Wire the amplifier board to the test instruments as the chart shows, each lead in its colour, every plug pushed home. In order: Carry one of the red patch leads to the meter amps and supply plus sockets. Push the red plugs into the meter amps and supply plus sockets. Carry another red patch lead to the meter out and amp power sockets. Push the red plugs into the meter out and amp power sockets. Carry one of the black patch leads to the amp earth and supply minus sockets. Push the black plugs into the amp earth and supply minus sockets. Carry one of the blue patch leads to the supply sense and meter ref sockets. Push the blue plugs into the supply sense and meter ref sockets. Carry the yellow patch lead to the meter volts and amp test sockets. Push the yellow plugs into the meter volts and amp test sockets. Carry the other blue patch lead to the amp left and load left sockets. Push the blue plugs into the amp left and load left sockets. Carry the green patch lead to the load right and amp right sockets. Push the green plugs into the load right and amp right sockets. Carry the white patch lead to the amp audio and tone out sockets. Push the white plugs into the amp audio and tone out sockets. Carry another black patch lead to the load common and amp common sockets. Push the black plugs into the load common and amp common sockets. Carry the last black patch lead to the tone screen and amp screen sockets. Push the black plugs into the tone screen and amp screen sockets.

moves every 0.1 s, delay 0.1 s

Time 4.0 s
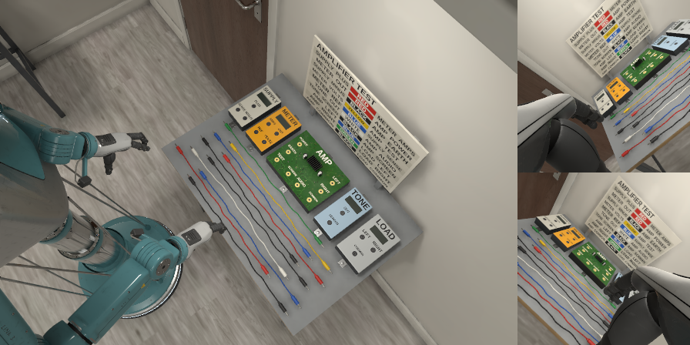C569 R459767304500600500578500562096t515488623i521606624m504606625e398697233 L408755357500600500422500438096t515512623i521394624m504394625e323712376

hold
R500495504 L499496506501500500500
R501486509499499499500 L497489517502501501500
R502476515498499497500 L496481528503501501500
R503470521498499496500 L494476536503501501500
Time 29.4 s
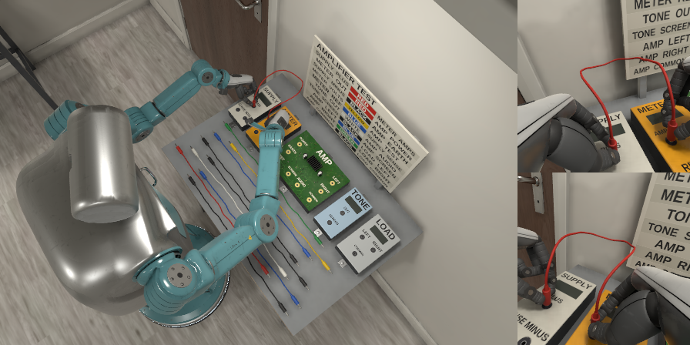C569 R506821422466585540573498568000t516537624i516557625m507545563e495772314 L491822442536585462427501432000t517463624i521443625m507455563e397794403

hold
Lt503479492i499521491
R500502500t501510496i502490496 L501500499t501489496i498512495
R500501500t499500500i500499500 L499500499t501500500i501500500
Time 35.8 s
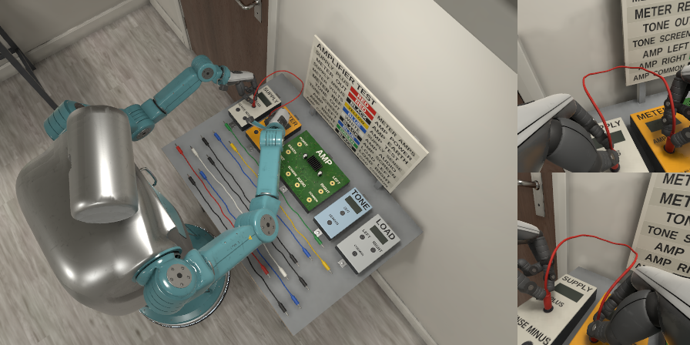C569 R506819422464584540573498568000t517537625i516554626m507544567e495771314 L491817442536585461426500433000t515462624i517446625m506457572e398793405

L500508501m500500497
L499512501m500500497
L499515500m500500497
L498515500
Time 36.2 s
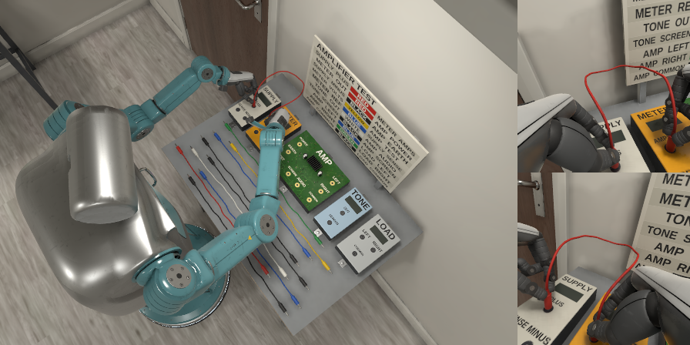C569 R506819422465584540573498568000t517537625i516554626m507544567e495771314 L491818442537584461426501432000t517462624i517446625m506456568e398793404

L497514500t499494499i500506499m500500497
R501511497
hold
hold
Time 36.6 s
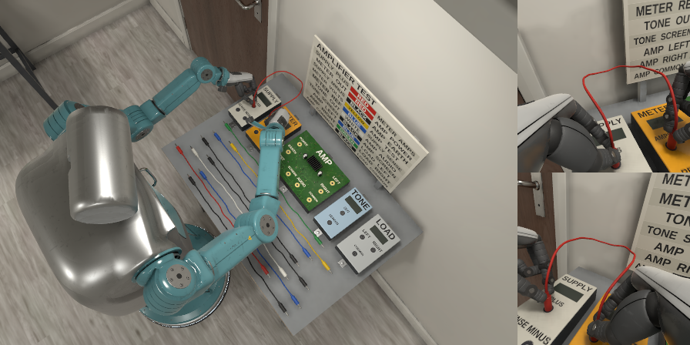C569 R506819422465584540573498568000t517537625i516554626m507544567e495771314 L491819442537584461426501432000t517462624i517446626m506456565e397793404

Lt498493498i501507498m500499501
hold
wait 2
R500506499t499506498i501493498m500500501 L500506500t498494498i500505498m500500501
R500501500t499502499i500499499m500500503 L500502500t498498499i500500499m500501504
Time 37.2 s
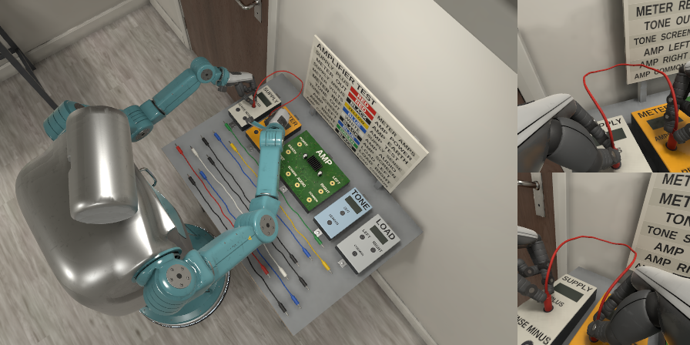C569 R506819422465584540573498568000t517537625i516554626m507544567e495771314 L491819442537584461426502432000t517463624i517446626m506456566e397793404

R500500501t499497499i500505499m499500506 L500501500t498504500i499494500m500501507
R500499499t499495500i499507500m499500506 L499499501t498505500i499493500
R501493493t499495500i499507500m500500502 L495493502501500501500t498505500i499493500m500501503
R501486486500500498500m500500502 L490486502502500501500t499503500m500500502
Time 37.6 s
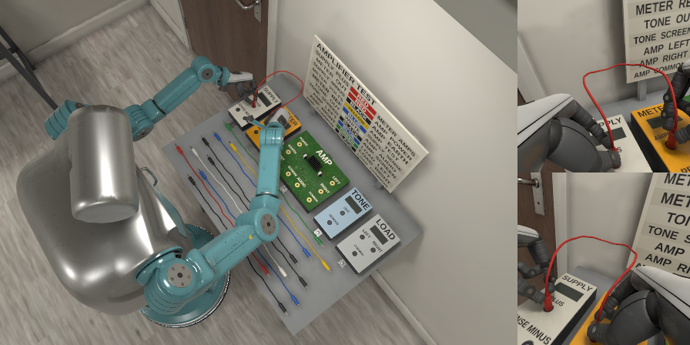C569 R506819422465585539573500568001t516535624i516558625m506543572e496771314 L491819442536585461426500433001t516466624i516442625m507457572e398793405

R498481474500497495500t500499500i500501500 L483482497505502502500t500501500i500499500
R495480464502494492500 L478480493509504502500
R493485460505491490500e520508452 L477483490511506501500
R492489460508489489500e516506450 L479488489511507500500
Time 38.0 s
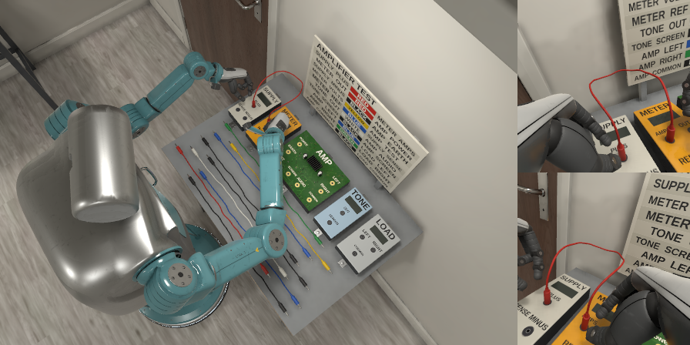C569 R506811411469587539570493571006t515532624i516562626m506543574e502774302 L484812442533588467424504435006t515468624i516438625m507457574e392794405

R491493460510488489500e512506449 L480492487511507500500
R491494459510488489500e508504448 L480493486512507500500
R491497455509488489500 L479495483514506500500
R491497452509489488500 L477497482515505500500
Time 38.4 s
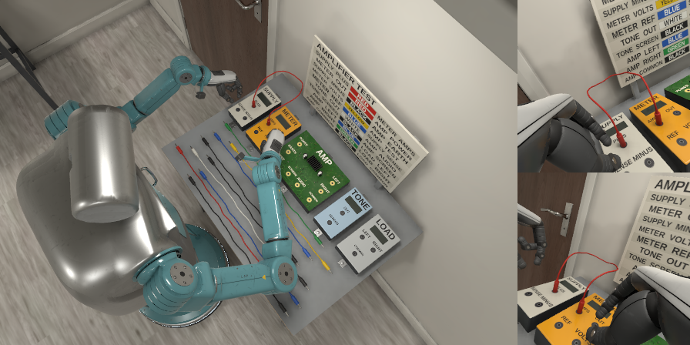C569 R502807392478586547553470579006t515532624i516562626m506543574e508777274 L474807436530594482418516446006t515468624i516438625m507457574e378796403

R490499448507493487500 L476499480515504502500
R490501445504497486500 L476500480516503504500e475505484
R492503446499502486500 L477503479516500506500
R493505448495506486500 L479505480515498507500
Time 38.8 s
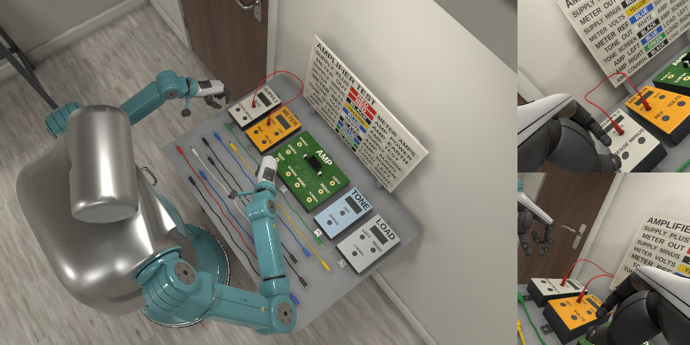C569 R499806372489584553540455580006t515532624i516562626m506543574e505777255 L465806429527596501415524454006t515468624i516438625m507457574e369798398

R494505454493510487500 L481505483514497507500
R496505461491512488500 L483505485512496508500
R497505466489512489500 L486506486510495508500
R498506469488513490500 L488506488510495508500
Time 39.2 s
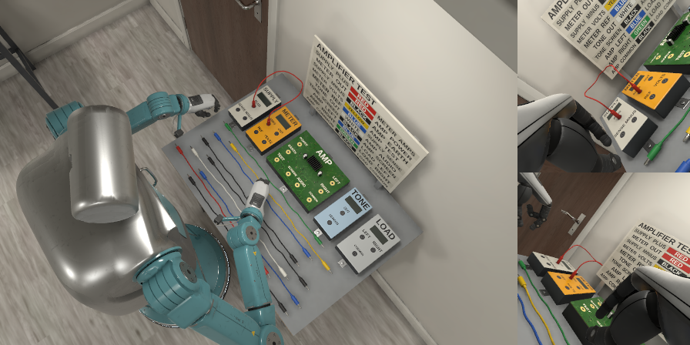C569 R497808352512589544541455579006t515532624i516562626m506543574e497778239 L456808422516596522414525455006t515468624i516438625m507457574e363799390

R498507471488513491500 L489506489509496508500
R498507474487513492500e490509502 L489507489508496508500
R499507476487513492500e491511507 L490507490508495508500
R500507477486513492500 L491507490508495508500
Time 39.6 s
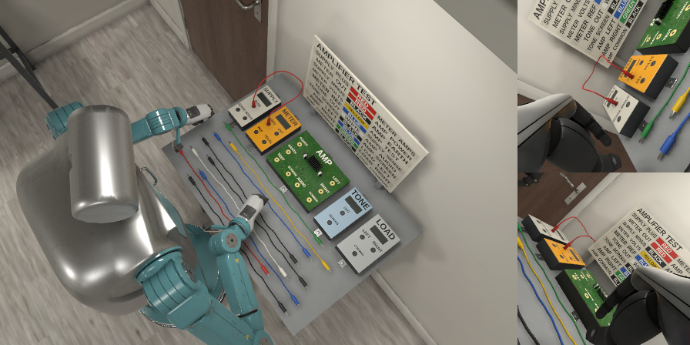C569 R497810338531592525550462578006t515532624i516562626m506543574e492781237 L450811418503593536414521453006t515468624i516438625m507457574e362801383

R499508477485512493500 L491508490507495509500
R499508478485512494500 L490508490507496509500
R500509479485512494500 L490508490507496509500
R500509480485512494500 L491508490507496509500
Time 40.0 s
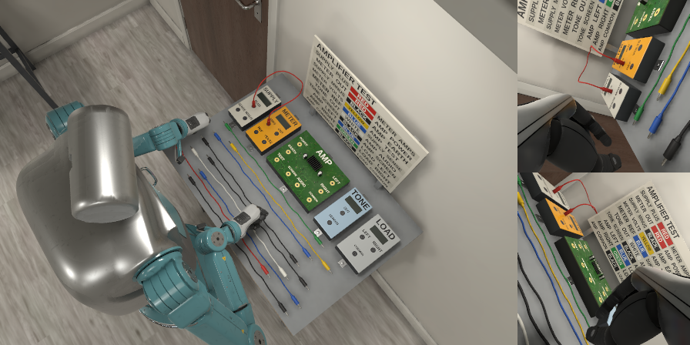C569 R498813326544590497561473574006t515532624i516562626m506543574e486788242 L445814413487587547416515449006t515468624i516438625m507457574e363802376

R500510480484511495500 L491509490507496509500
R500510480484511495500e480515510 L490510490507496509500
R501511480484510495500e472516507 L490511489507496509500
R501512479484509495500e470514504 L489512489507496510500
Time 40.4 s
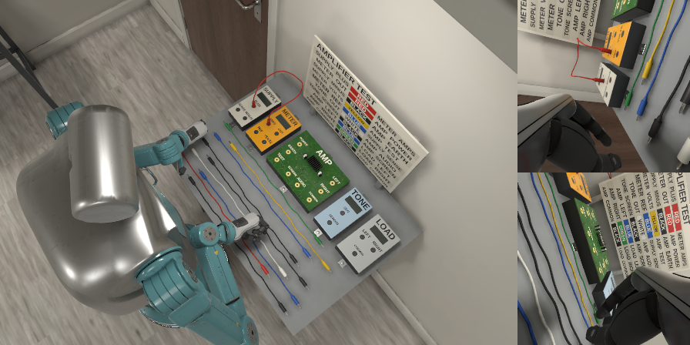C569 R498817316548582469571484568006t515532624i516562626m506543574e478794246 L440818409473580554417510445006t515468624i516438625m507457574e364802371

R501514479483509495500e470512503 L488513488508496511500
R501516478483508495500e470510502 L488515486508497511500
R501519478483507495500e471507498 L486518484509498511500
R501521478484505494500e473504496 L484521483510499511500
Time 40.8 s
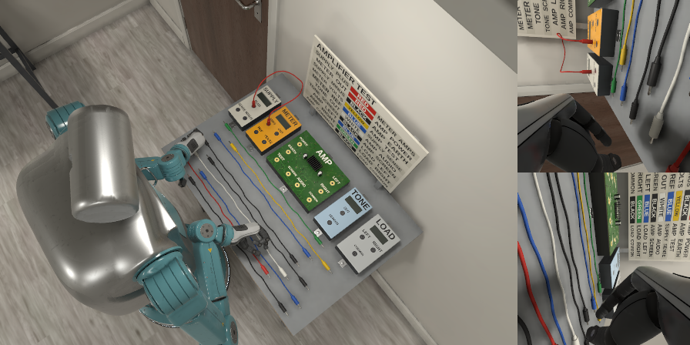C569 R499823306548568444579495561006t515532624i516562626m506543574e465798246 L434823404459567561419504441006t515468624i516438625m507457574e363802367

R500520482487503494500e476502496 L485520484509500510500
R499517488490501496500e481502497 L488518486507500508500
R500510494495500498500e489501498 L493511492
hold
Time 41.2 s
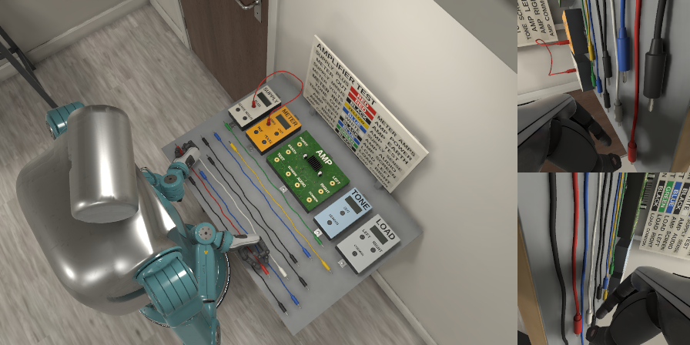C569 R499830299550554432581499559006t515532624i516562626m506543574e458799245 L429830398451554568419501441006t515468624i516438625m507457574e361802364

R500501500
L500500500500500500500
hold
R500501499
R502505498 L499503501
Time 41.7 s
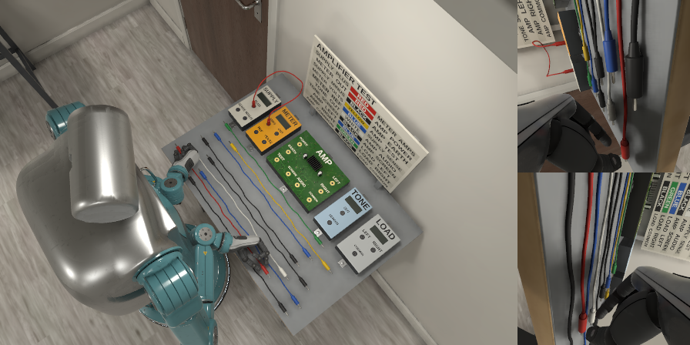C569 R499831298550553432581500559006t515532624i516562626m506543574e457799245 L428831398450553569419500441006t515468624i516439625m507457574e361802364

R503509496e494500497 L498506501
R502509496e490500498 L498507501500501500500
R500507496499501500500e490500499 L498507501
Re490500500 L498506501
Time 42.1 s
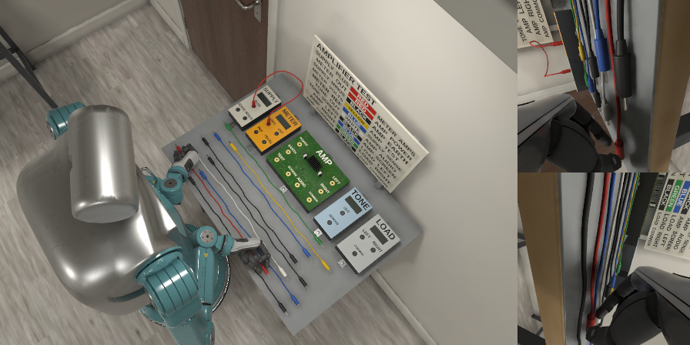C569 R500834297550553431581500559006t515532624i516562626m506543574e455799244 L427833398451553569419500442006t515468624i516439625m507457574e360802364

R499501499500501500500 L499506502
R499502500e491500500 L500504501
R501503501e491500500 L500503501
R501503501500499500500e495500500 L500503500
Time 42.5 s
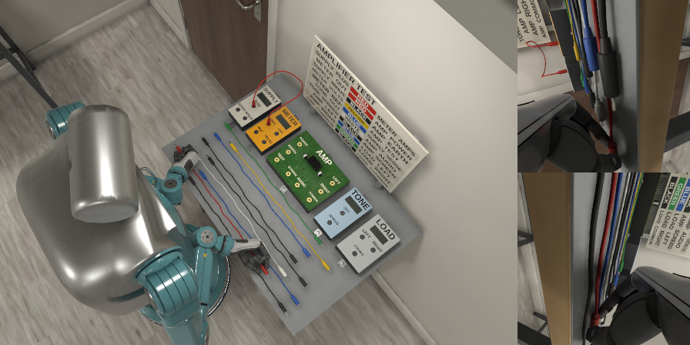C569 R500835297549553430582500558006t515532624i516562626m506543574e451799244 L427835398451553569419500442006t515468624i516439625m507457574e360801365

R500503500 L500503500
hold
hold
Rt500505500i500495500 Lt501494500i501504500
hold
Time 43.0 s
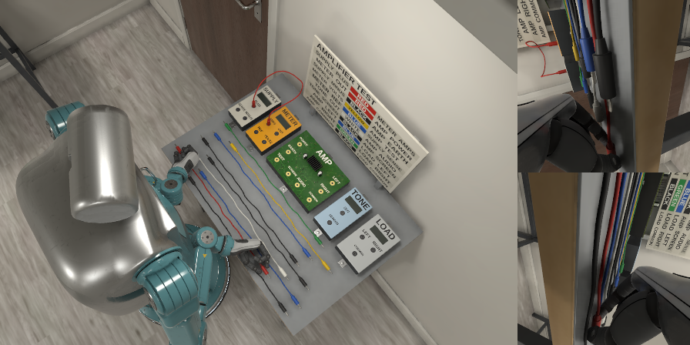C569 R500836297550552431581500558005t515533624i515561626m506543574e450799244 L427836399451553569419501442005t514467625i515439625m507457574e360801365

Rt501505500i501494500 Lt501494500i501505500
Rt501501500 Lt500498500i500503500
Rt501505498i501492497m500500499 Lt501495498i501506498m500500499
Rt501510496i502488495m500500497 Lt502490496i502511496m500500497
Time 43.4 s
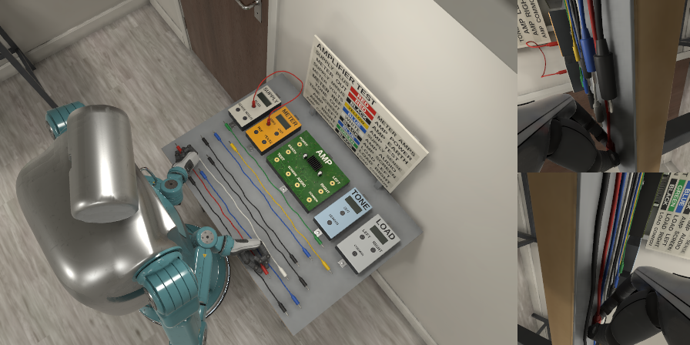C569 R500836297550552431581500558001t515535625i515559627m506543574e450799244 L427836398451553569419501442001t515464625i515440626m507457574e360801365

Rt502514495i503485494 Lt502487495i503514494
Rt501513496m500500497 L499501500499500501500m500500497
Rt501512496m500500497 Li502514495m500500497
Rm500500497 Lm500500497
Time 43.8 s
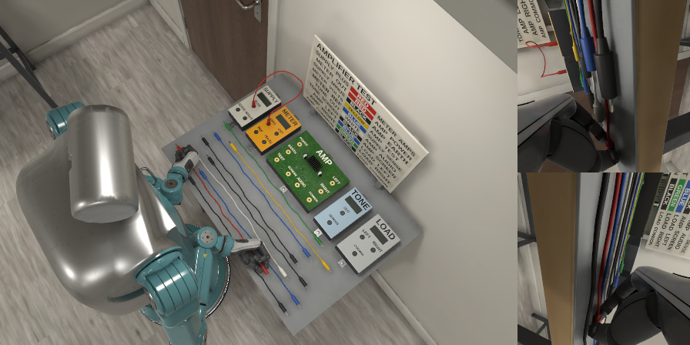C569 R500836297550552431581499558000t515537624i516558626m506544570e450799244 L427836399451553569419500442000t515462624i516441625m507456570e360801365

Rm500500497 Lm500500497
hold
Rm500500497 Lm500500497
R501497501501500502500 L501497501499500499500
R504490504503500503500m500500497 L503490502497500498500m500500497
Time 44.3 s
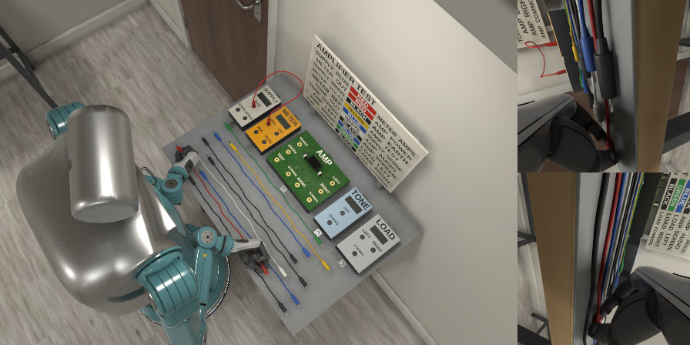C569 R500836297550553431581500558000t515537624i516558626m506544566e450799244 L427836399451553569419500442000t515462624i516441625m507456566e360801365

R510480509505501504500t501510497i501488496m500500497 L509480506495500497500t501490497i502512496m500500497
R517473515508501506500t501506498i501492497m500501498 L517473511492499495500t500494499i501508498m500499498
R524469521511501507500t501505499i501493498 L524469515489498493500t501493498i502509497
R529469526512502508500t501507498i501492497 L529469519487497491500t501490497i502510497e531506507
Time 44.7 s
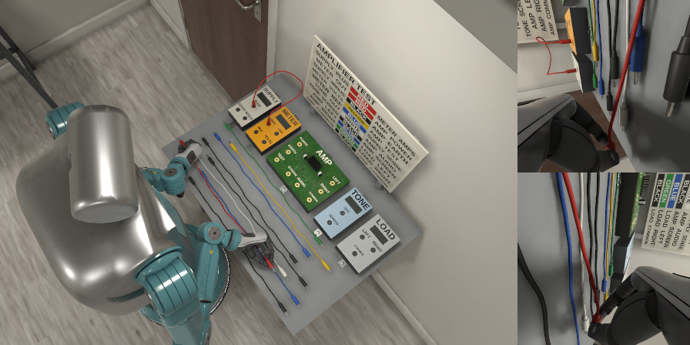C569 R505827302545563436582500558000t515536624i516558625m506544563e452800246 L432827402454562563419500441000t515464624i516442625m507456563e362802366

R533471530513503510500t501507498i501493498 L533471521487497490500t502489496i502511496e538506509
R534473532514503510500t501506498i501494498m500500501 L535473522487496490500t501490497i501509497e544504508
R534475533514504510500 L535475522486495490500t500495498i500506498
R534477533514504510500 L535477522486495490500t501495498m500500501
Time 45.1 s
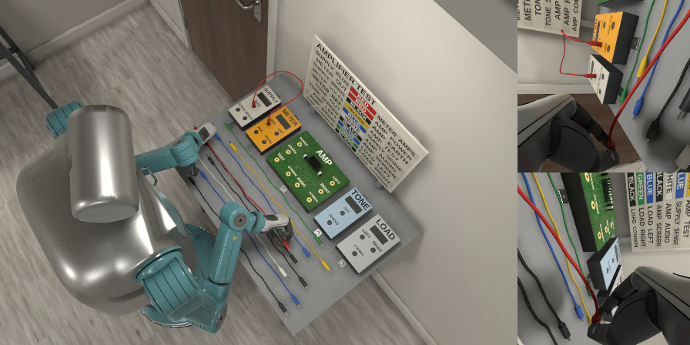C569 R518815315532580448584501554001t515535624i516558626m506545564e461803261 L447815410461580546423499437000t515463624i516442625m507455563e378804369

R533479533514505510500m500500501 L535479521486495491500e546493522
R532480532513505510500t501507498 L534481519486494491500e542490534
R530482532513506511500t501508498i501492498 L532482519486494491500t501493498m500500501e538487530
R528483531513506511500t501510497i501491497m500500499 L530483517485493491500t501494499e534485525
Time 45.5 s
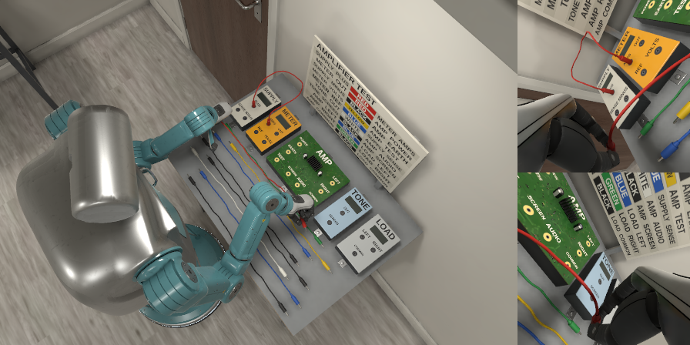C569 R533806332512593466588506547001t515536624i516558626m506545565e475799286 L464806419471593522428494430001t515464624i516442625m507455564e402800380

R525484531513506510500t501508498i501492498 L528484514486493490500t501492498i501507498e528484525
R522486531513506510500t501509497i501490497m500500498e525480525 L526485512486493490500t501491498i501508498m500500499e523485523
R519488531514506510500t501510497i502489496e528479515 L523487510486493491500t501490497i501510497e521486516
R518489530514507510500t501512496i502488495e527479510 L522489507486493491500t501492498i501509497e517487512
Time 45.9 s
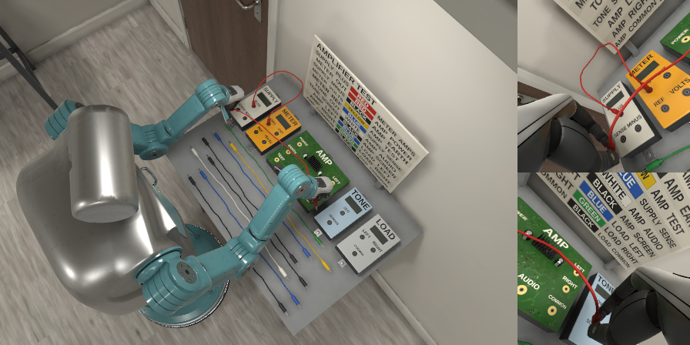C569 R541801345496598481590512541000t515536624i516558626m506545563e482792297 L474801424481598502434489425000t515463624i516441626m507455564e411795388

R515490530514506510500t501513496i502487495e524480509 L520491504486493490500t501493498i501508497e513489510
R512492532514506509500e521482507 L519492502487494489500t501495498i501506498e509492509
R509494534514505509500e517484506 L519494499487495489500t501493498i501507498e506494507
R505495536515504509500e514485505 L520495496487495489500t501494498i501506498m500500501e504495506
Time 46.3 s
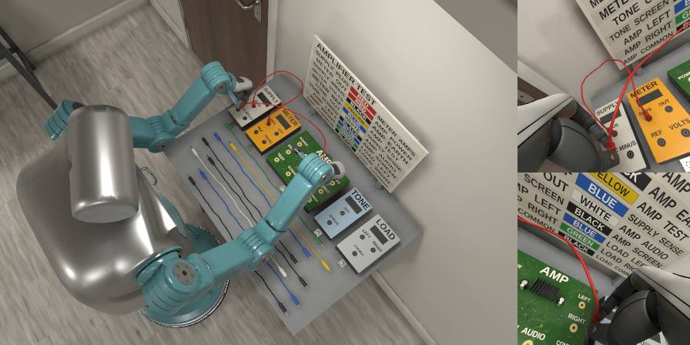C569 R547797360480598502592518536000t515536624i516557625m506545563e493783302 L484797424497598480439482422000t515464624i516442625m507455564e417790393

R500496539516503509500e511487504 L522496494487496488500t501493498i501507498e502496506
R494498543516501508500e509490502 L526497493488498487500t501494498i501506498e501496507
R489502545516498506500e507493500 L531500492489501487500t501493498i501507498e499497509
R484505546515496503500e505496499 L534504491492504487500t501491497i501509497m500500499e497497510
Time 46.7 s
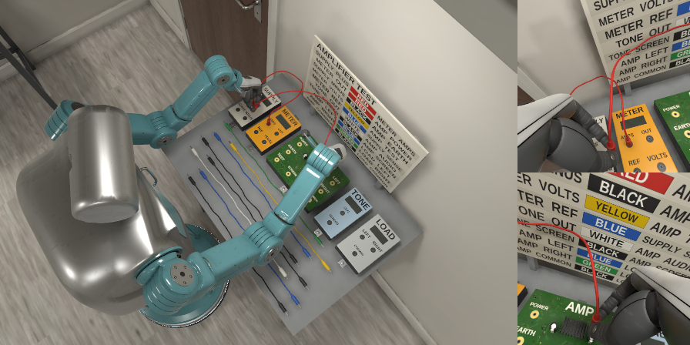C569 R544795381466590526589522539000t515536624i516557625m506545563e499776304 L497795420516590461438478424000t515464624i516441625m507455564e418787397

R481511543514493500500e503499496 L533510490496507486500t501490497i502510497e493499511
R479519538513489497500e502502493 L528518490500510486500t501489497i502511496e487502511
R481528530512488494500e501505490 L521527490502511487500t501488496i502513495e482505511
R485536522510490493500e495511492 L514535491504511489500t502487496e479507510
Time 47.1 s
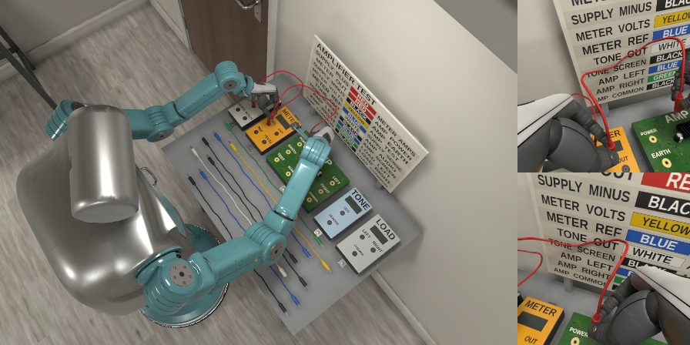C569 R537800396464586537584513553000t515536624i516557625m506545563e500775304 L509800416526586456427488432000t515463624i516442625m507455563e416787400

R490538513508492493500e491513495 L507536493505508491500e479506509
R494534506505495495500 L502532496504505494500e482504508
R497522501 L500522498m499500499e489502506
R498511500501500499500t501509497i502491497 Lt502489497i502511497e495501502
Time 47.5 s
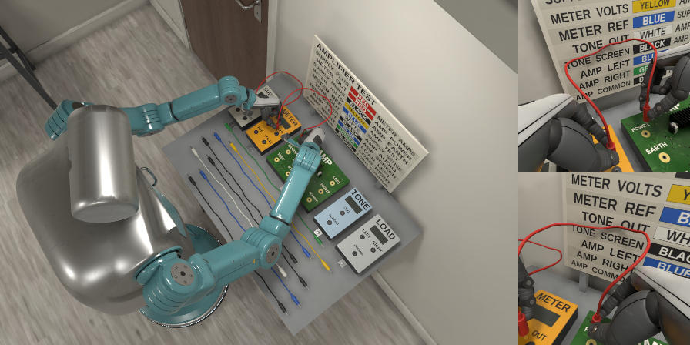C569 R534814401467585541579501561000t515536624i516557625m506545563e498779302 L512814414531585457420499440000t515463624i516442625m507455563e408789405

Rt501506498i501495498 L500503500t501493498i501507498
Rm500500501 Lt501494498i501506498m500500501
Rm500500502
Lm500500502
